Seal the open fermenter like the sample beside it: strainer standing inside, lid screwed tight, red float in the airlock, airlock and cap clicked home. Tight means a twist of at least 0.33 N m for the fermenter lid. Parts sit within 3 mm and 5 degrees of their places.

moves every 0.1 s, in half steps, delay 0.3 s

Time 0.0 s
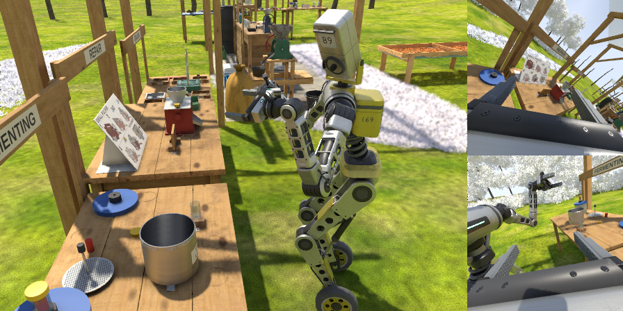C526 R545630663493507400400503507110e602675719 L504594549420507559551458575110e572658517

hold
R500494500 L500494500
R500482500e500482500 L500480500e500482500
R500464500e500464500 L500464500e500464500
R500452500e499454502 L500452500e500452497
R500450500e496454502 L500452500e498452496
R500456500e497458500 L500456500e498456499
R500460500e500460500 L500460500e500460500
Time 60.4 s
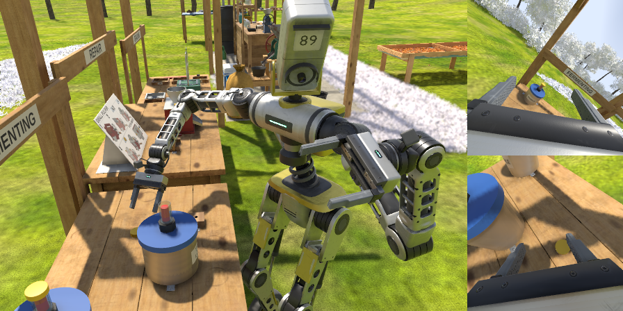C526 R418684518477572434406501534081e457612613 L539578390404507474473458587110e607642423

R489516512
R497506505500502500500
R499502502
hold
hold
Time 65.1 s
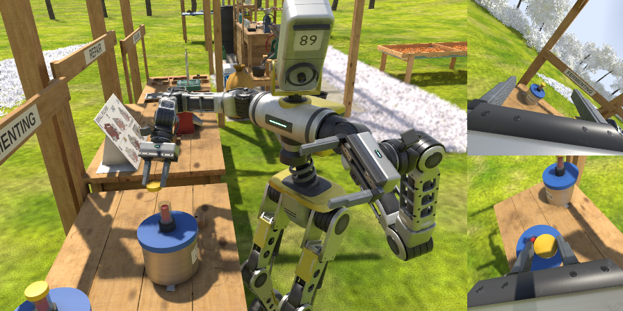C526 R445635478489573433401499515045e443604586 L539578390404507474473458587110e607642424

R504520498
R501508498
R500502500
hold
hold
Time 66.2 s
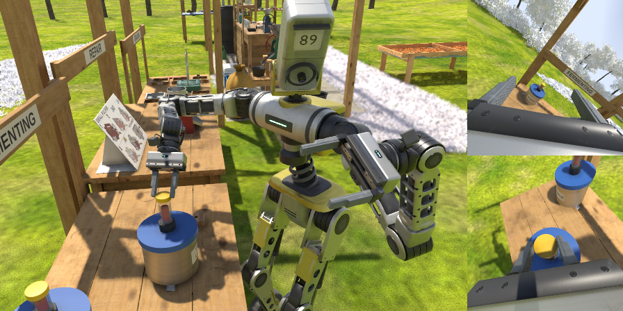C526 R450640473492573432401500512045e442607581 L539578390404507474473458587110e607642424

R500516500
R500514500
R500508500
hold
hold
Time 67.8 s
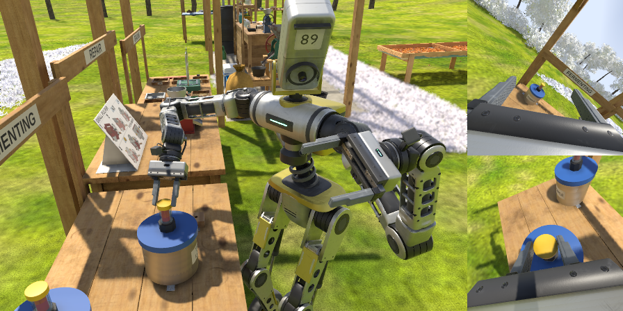C526 R450648472491571430401499511046e442611581 L539578391404507474474458587110e607642424

R500510500
R500504500
R500498500
hold
R500496500501500498500
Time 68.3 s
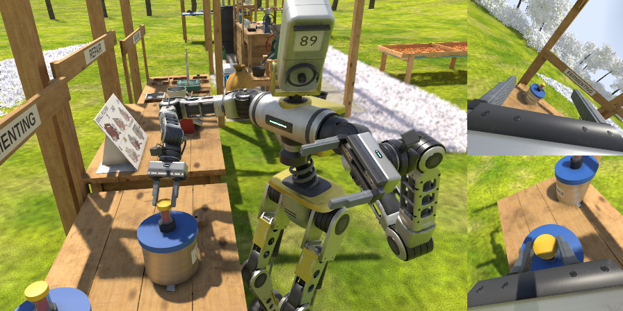C526 R450648472492573432401499512045e442610581 L539578390404507474473458587110e607642423

hold
hold
R500496500500500500525
hold
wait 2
R500500503
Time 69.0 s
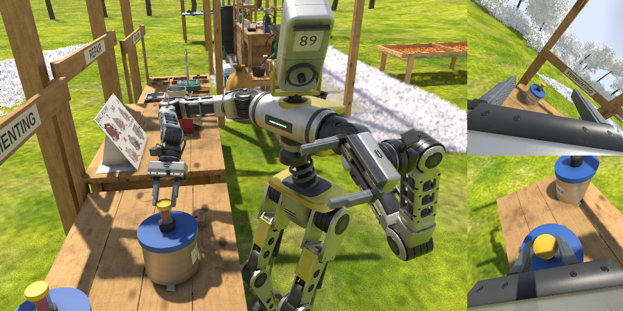C526 R450647472491573432401499512063e442609581 L539578390404507474473458587110e607642423

R502486514
R503470527500500500512
R505460538
R505456545500500500519
R506456551
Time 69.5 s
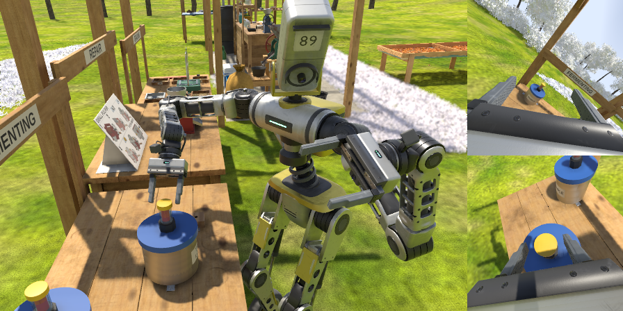C526 R450644475492573432401499512082e442608584 L539578390404507474473458587110e607642423

R505458552501500498509
R505466542
R504476529
R501488516
hold
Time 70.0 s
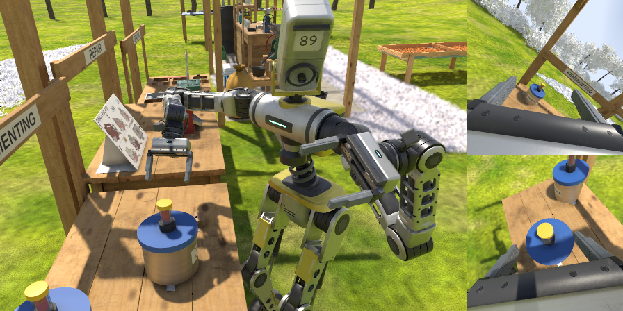C526 R452633488492573432401500512110e446603596 L539578390404507474473458587110e607642423

hold
hold
hold
hold
hold
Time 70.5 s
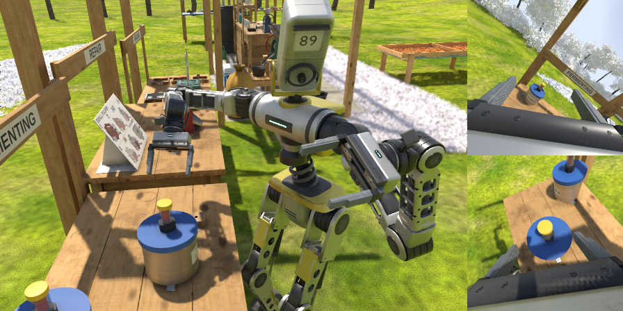C526 R452631490492573433401500512110e447603598 L539578390404507474473458587110e607642423

hold
hold
hold
hold
hold
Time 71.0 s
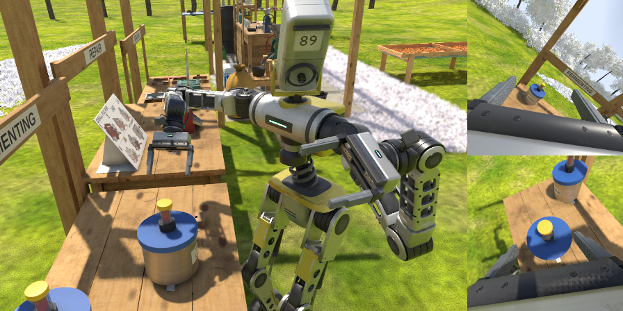C526 R452631490492573433401500512110e447603598 L539578390404507474473458587110e607642423

done
